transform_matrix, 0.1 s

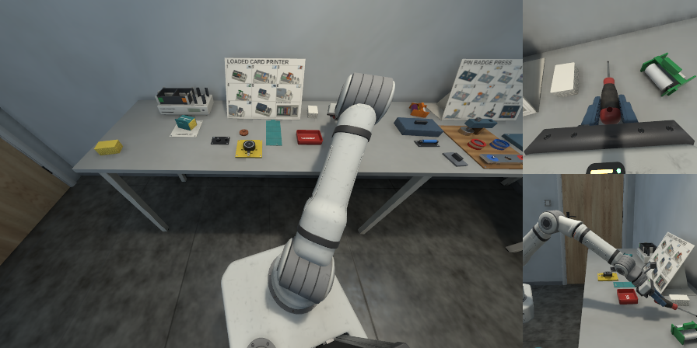R 678 -498 63, 63 -38 -68, -51 -86 1, 32. Base. Camera -3 128 567, 62 -19 -76, -30 -95 0
matrix: 0.588 -0.509 0.629 0.678 -0.339 -0.860 -0.380 -0.498 0.734 0.010 -0.679 0.063; gripper: 0.032
base: 0.000 0.000 0.000

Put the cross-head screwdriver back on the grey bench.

matrix: 0.604 -0.509 0.614 0.671 -0.344 -0.861 -0.375 -0.495 0.719 0.015 -0.695 0.030; gripper: 0.000
